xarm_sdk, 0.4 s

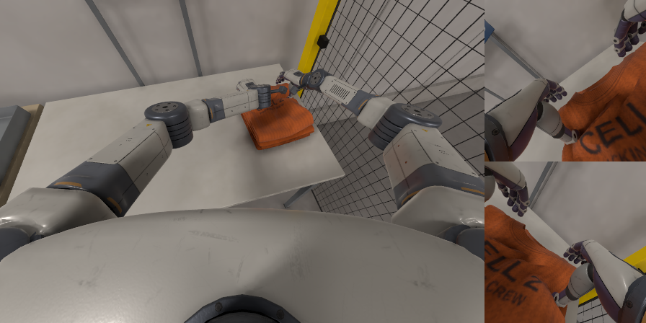R 788 -198 917, 31 17 -93, 81 46 36, 79, tips 14 -4 122, 21 90 125, 4 90 125, -12 90 122, -27 89 109. L 734 -27 916, 34 11 -93, -89 -28 -36, 77, tips 15 2 123, 21 -90 125, 4 -89 125, -13 -90 122, -27 -91 109. Base. Head 0 63. Camera 113 1 1461, 45 0 -89, 0 -100 0
right.set_servo_cartesian([787.5, -197.6, 916.9, 159.1, 0.2, 119.7])
right.set_gripper_position(701)
right.move_thumb(13.6, -4.0, 122.2)
right.move_index(21.2, 90.2, 124.9)
right.move_middle(3.9, 90.1, 125.2)
right.move_ring(-12.4, 89.6, 122.0)
right.move_little(-27.2, 89.1, 109.2)
left.set_servo_cartesian([734.3, -26.9, 916.4, -159.1, 0.3, -72.2])
left.set_gripper_position(681)
left.move_thumb(14.6, 2.3, 122.8)
left.move_index(21.0, -90.0, 125.4)
left.move_middle(3.9, -89.2, 125.2)
left.move_ring(-12.8, -90.0, 121.8)
left.move_little(-27.5, -91.2, 108.5)
base.move(0.0, 0.0, 0.0)
head.move(0.1, 63.1)

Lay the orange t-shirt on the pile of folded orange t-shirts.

right.set_servo_cartesian([793.7, -194.9, 918.4, 159.0, 0.3, 119.7])
right.set_gripper_position(683)
right.move_thumb(14.1, -2.3, 123.0)
right.move_index(21.3, 89.2, 125.8)
right.move_middle(3.9, 89.1, 125.2)
right.move_ring(-12.3, 90.1, 121.9)
right.move_little(-27.1, 91.4, 108.0)
left.set_servo_cartesian([739.4, -26.4, 916.4, -159.0, 0.4, -72.3])
left.set_gripper_position(712)
left.move_thumb(15.4, 5.3, 121.6)
left.move_index(21.1, -89.2, 125.1)
left.move_middle(3.9, -89.3, 125.2)
left.move_ring(-12.7, -90.3, 121.8)
left.move_little(-27.3, -91.5, 108.6)
base.move(0.0, 0.2, 0.0)
head.move(0.0, 62.9)
